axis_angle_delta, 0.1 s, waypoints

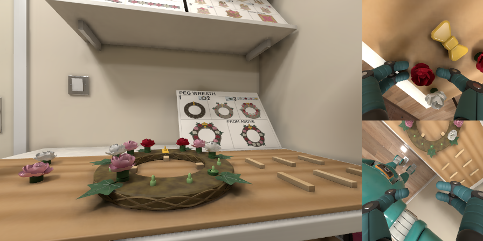R 299 -143 1169, -1 1 -100, 70 -71 -1, 49, tips 0 -33 130, 12 32 131, -12 32 131. L 448 402 868, 0 0 -100, -68 -73 0, 49, tips 0 33 130, 12 -32 131, -12 -32 131. Base. Head -9 0. Camera 184 -15 981, 99 -16 0, -16 -99 0

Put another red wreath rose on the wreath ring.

right position: 0.1 0.1 0.1; gripper: 4.9; thumb: 0.0 0.0 0.0; index: 0.0 0.0 0.0; middle: 0.0 0.1 0.0
left position: 0.0 0.0 0.0; rotation: -0.40 0.92 -0.03 0.1; gripper: 4.6; thumb: 0.0 -0.4 0.0; index: 0.0 0.4 0.0; middle: 0.0 0.4 0.0
base: 0.0 0.0 0.0
